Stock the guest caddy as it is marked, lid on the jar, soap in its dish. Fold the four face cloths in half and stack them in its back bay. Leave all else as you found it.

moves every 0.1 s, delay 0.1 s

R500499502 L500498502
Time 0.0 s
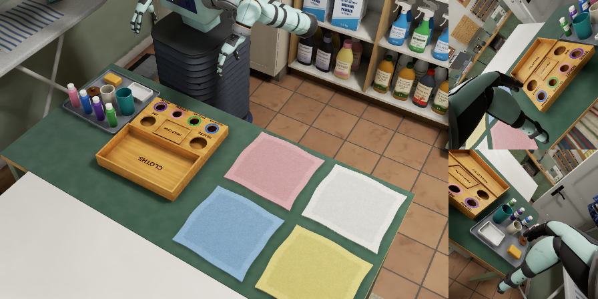C548 R418778652500600500438500422081t513490603i518589604m503590605e363718695 L495777590500600500563500578080t513510603i518411604m503411605e565770639

B501503501
B503511503
B506522505
R503499497 B509533508
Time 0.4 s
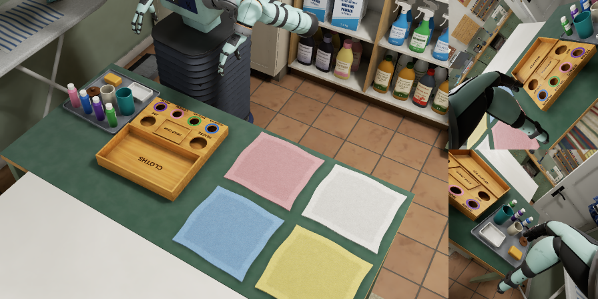C548 R420778649500600500438500421081t513490603i518589604m503590605e367718690 L498776587501600500562500578080t513510603i518411604m503411605e568770636

B511543510
B513550512
B515556513
B516560515
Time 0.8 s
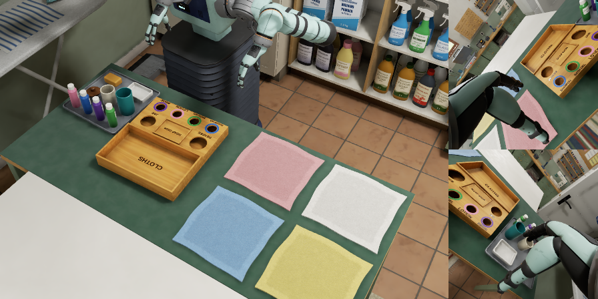C548 R438778628500600500441500419081t513490603i518589604m503590605e382718668 L518777569500600500559500581080t513510603i518411604m503411605e585770622

B516562515
B516562515
B516559514
B515555513
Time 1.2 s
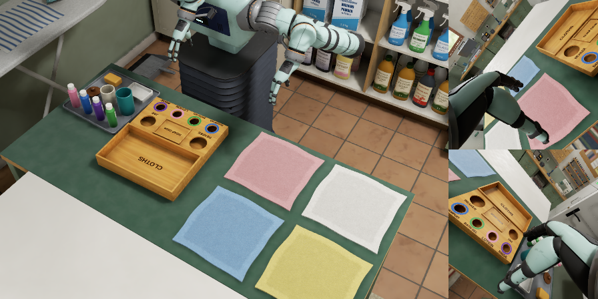C548 R460778604500600500445500417081t513490603i518589604m503590605e402718642 L542777549500600500555500583080t513510603i518411604m503411605e607770605

B513548512
B510540510
B508532508
B506521505
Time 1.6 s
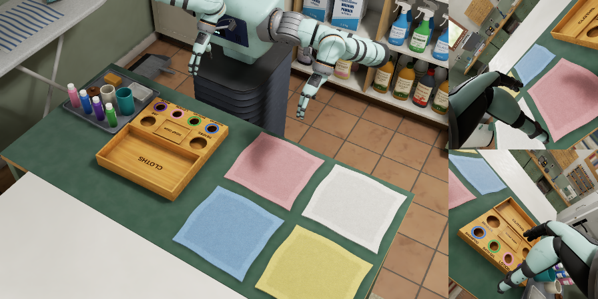C548 R475778589500600500448500415081t513490603i518589604m503590605e415718625 L559777536500600500553500585080t513510603i518411604m503411605e622770594

B503510502
hold
hold
hold
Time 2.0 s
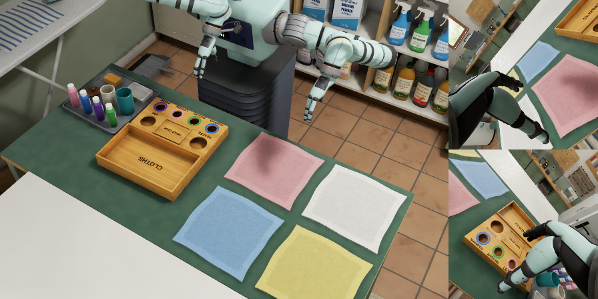C548 R476778588500600500448500415081t513490603i518589604m503590605e417718623 L561777535500600500552500585080t513510603i518411604m503411605e624770593

hold
hold
hold
hold
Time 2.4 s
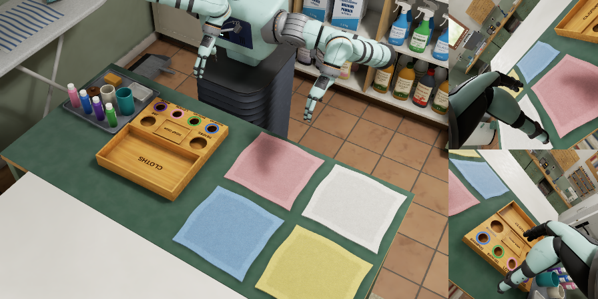C548 R477778587500600500448500415081t513490603i518589604m503590605e418718623 L562777535500600500552500585080t513510603i518411604m503411605e624770593

hold
R494499503t500504501i500497501m500496500
R488500504t500505501m500498500
R480501505t500520504i500488503m500493501
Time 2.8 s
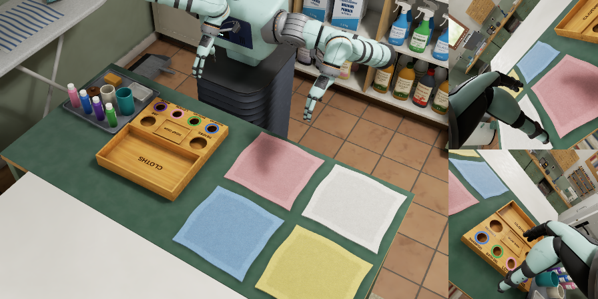C548 R474778588500600500448500415081t513493604i518587605m503587605e415718624 L561777535500600500552500585080t513510603i518411604m503411605e624770593

R472502506t500503501i500498501m500499500
R465502507t500497500m500498500
R461503508
R460503508
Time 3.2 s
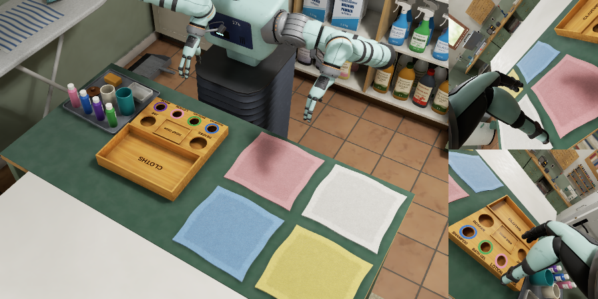C548 R459780589500600500448500415076t513496605i518584606m503585605e402721633 L561777535500600500552500585080t513510603i518411604m503411605e624770593

R459503508
R459503508
R459503509
R459503509
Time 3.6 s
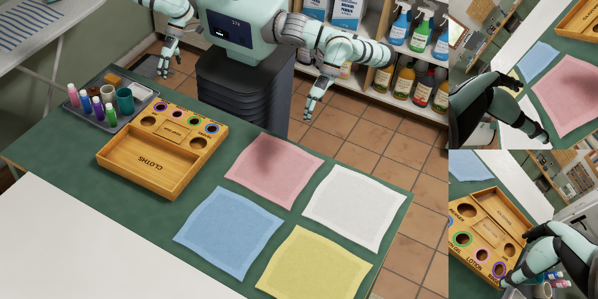C548 R441782592500600500448500415078t513494604i518585606m503584605e389725649 L561777535500600500552500585080t513510603i518411604m503411605e624771593

R459503508
R460503508
R460503508
R460504508
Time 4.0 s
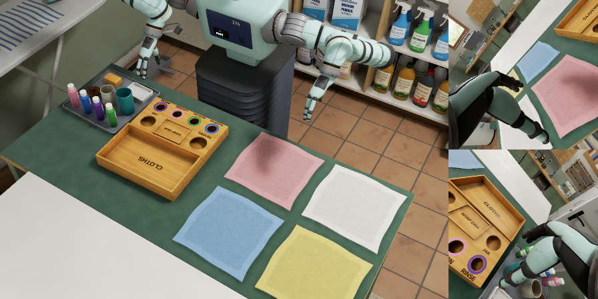C548 R423784594500600500448500415078t513494604i518585606m503584605e381730666 L561777535500600500552500585080t513510603i518411604m503411605e624771593

R460506508
R462511506
R465516504499499500500
R471519502
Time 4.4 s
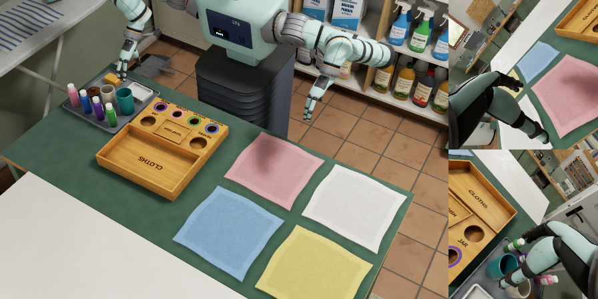C548 R406789595501600500449500414078t513494604i518585606m503584605e378736679 L561777535500600500552500585080t513510603i518411604m503411605e624771593

R478519502
R485514501
R491508501
R496503501
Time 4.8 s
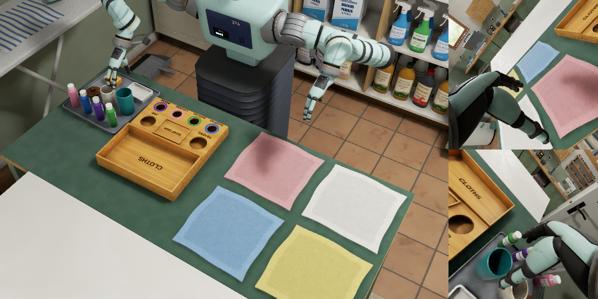C548 R398796595500600500449500414078t513494604i518585606m503584605e377739682 L561777535500600500552500585080t513510603i518411604m503411605e624771593

hold
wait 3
R501498501
R501497502
hold
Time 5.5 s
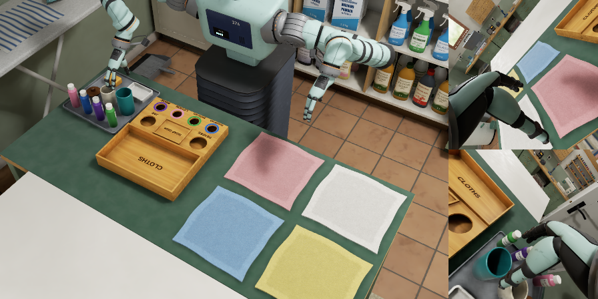C548 R398796595500600500449500414078t513494604i518585606m503584605e377739682 L561777535500600500552500585080t513510603i518411604m503411605e624771593

hold
hold
R501504500
R502509500
R502514500
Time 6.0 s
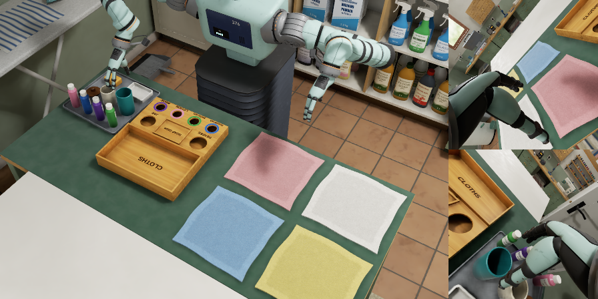C548 R398798595500600500449500414078t513494604i518585606m503584605e377740681 L561777535500600500552500585080t513510603i518411604m503411605e624771593

R502517500
R501517500
R500516501
R500515501
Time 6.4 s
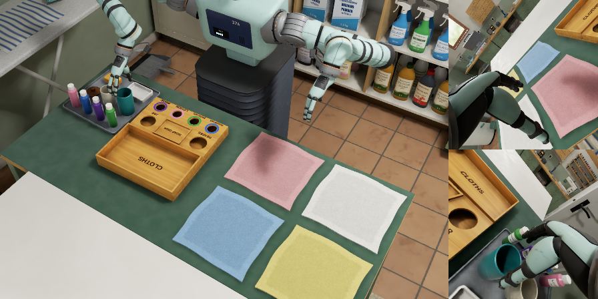C548 R399806595500600500449500414078t513494604i518585606m503584605e376743679 L561777535500600500552500585080t513510603i518411604m503411605e624771593

R501514501
R500511501
R500509502
R500504501
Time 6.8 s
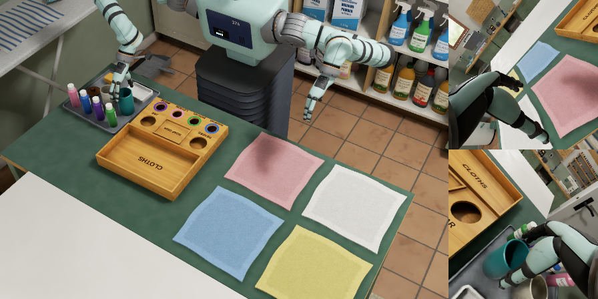C548 R399812595500600500449500414078t513494604i518585606m503584605e376746678 L561777535500600500552500585080t513510603i518411604m503411605e624771593

hold
R500499501
hold
Rt500503500i500499500m500498500
Rt500505500i500497500m500496500
Rt500505500m500496500
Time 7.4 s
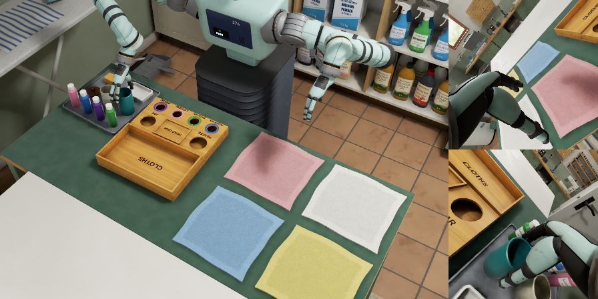C548 R399813595500600500449500414073t513497605i518583606m503583605e375746678 L561777535500600500552500585080t513510603i518411604m503411605e624771593

Rt500505500i500497500m500495500
Rt500505500i500497500m500495500
Rt500505500i500497500m500495500
Rt500505500i500497500m500495500
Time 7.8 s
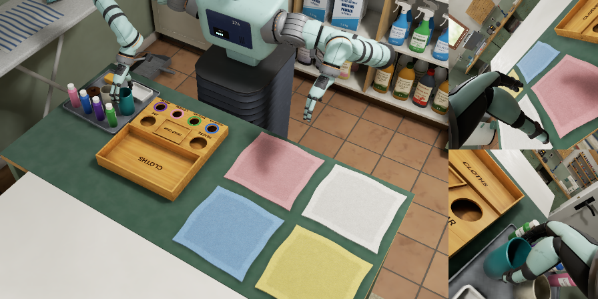C548 R399813595500600500449500414062t513503605i518579606m504577605e375746678 L561777535500600500552500585080t513510603i518411604m503411605e624771593

Rt500505500m500495500
Rt500504500i500497500m500495500
Rt500499500m500500499
Ri500497500m500501500
hold
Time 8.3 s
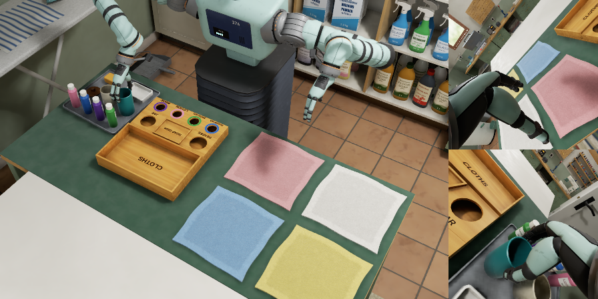C548 R399813595500600500449500414058t513504605i518575606m503575605e375746678 L561777535500600500552500585080t513510603i518411604m503411605e624771593

Ri500497499
hold
Ri500501500
Rt500507500i500498500m500498499
Rt500513499i500493500m500496499
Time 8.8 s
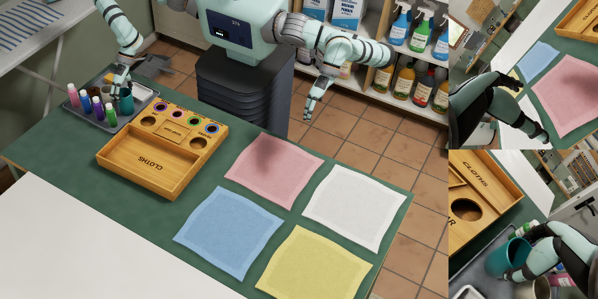C548 R399813595500600500449500414058t513504605i518574605m503575605e375746678 L561777535500600500552500585080t513510603i518411604m503411605e624771593

Rt501518499i500489500m500494500
Rm500494500
Rt501517498i499487499m500492499
hold
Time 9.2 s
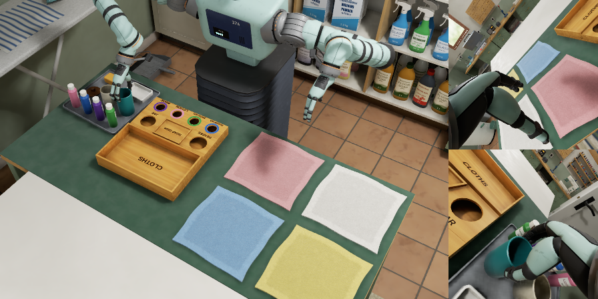C548 R399813595500600500449500414053t513507605i518573605m503573605e375746678 L561777535500600500552500585080t513510603i518411604m503411605e624771593

hold
R500493501i500489499
R501486501
R501480502
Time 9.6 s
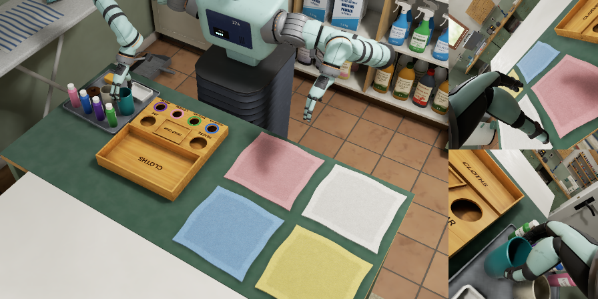C548 R399811595500600500449500414053t513507604i518572605m503572605e376745678 L561777535500600500552500585080t513510603i518411604m503411605e624771593

R500475501
R501472500501500501500
R504472498
R513476490
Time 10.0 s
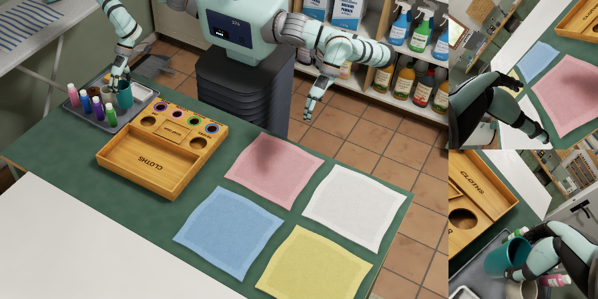C548 R400800594500600500449500414053t513507604i518572605m503572605e377741679 L561777535500600500552500585080t513510603i518411604m503411605e624771593

R523481482
R531488477
R535495473
R536499472
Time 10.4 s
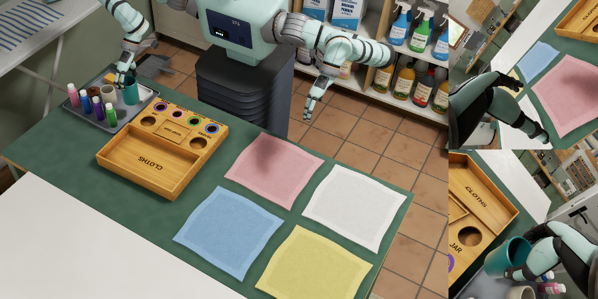C548 R411794586499600501449500414053t513507604i518572605m503572605e379738663 L561777535500600500552500585080t513510603i518411604m503411605e624770593

R537499472
R537498473499500499500
R537499473
R536499472
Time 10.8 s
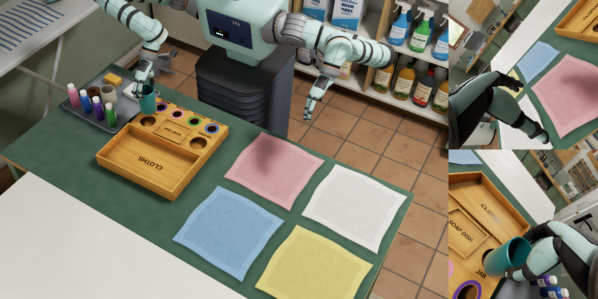C548 R428794574500600501448501414053t513507604i518572605m503572605e387738642 L561777535500600500552500585080t513510603i518411604m503411605e624771593

R536499472
R536498473
R536498473
R536498473
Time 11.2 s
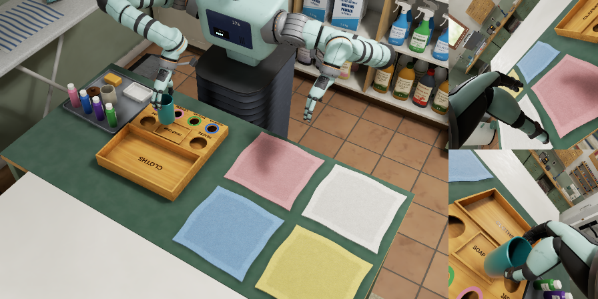C548 R445794561500600501448501414053t513507604i518572605m503572605e400737625 L561777535500600500552500585080t513510603i518411604m503411605e624770593

R535499473
R535500473
R533502475
R525509481
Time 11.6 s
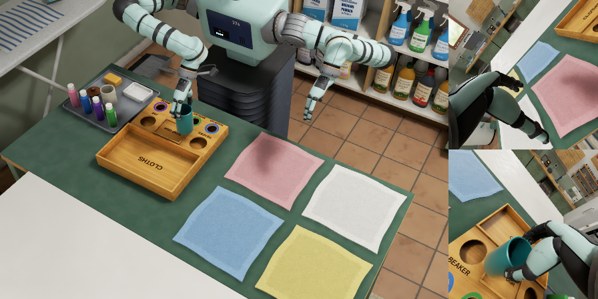C548 R462795549500600501448501414053t513507604i518572605m503572605e417738613 L561777535500600500552500585080t513510603i518411604m503411605e624770593

R515515488
R507515495
R502511499
R499505501
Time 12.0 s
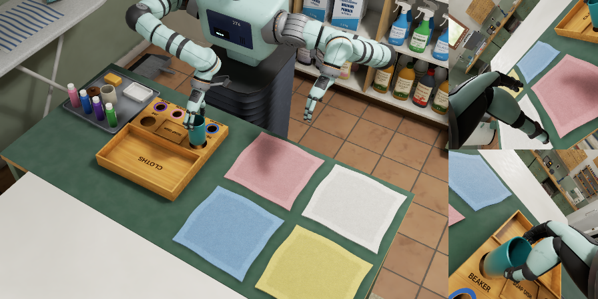C548 R468801544500600501448501414053t513507604i518572605m503572605e421743609 L561777535500600500552500585080t513510603i518411604m503411605e624770593

hold
hold
hold
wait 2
R499498502
